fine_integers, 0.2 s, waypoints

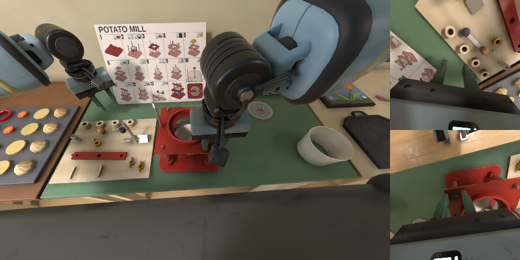R 347 -63 145, 1 -1 -100, 0 100 -1, 31. L 567 297 95, 0 -1 -100, -58 81 -1, 36. Base. Head -4 56. Camera 194 -5 451, 55 -4 -83, -7 -100 0
34739,-6253,14473,-42,31299,-86,3073,56665,29726,9530,9551,-29883,160,3635,0,0,0,-655,9839

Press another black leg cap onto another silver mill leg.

34887,-6368,16773,-40,31341,-12,3072,56640,27582,9380,9050,-29876,210,3635,-1,0,0,-648,9820
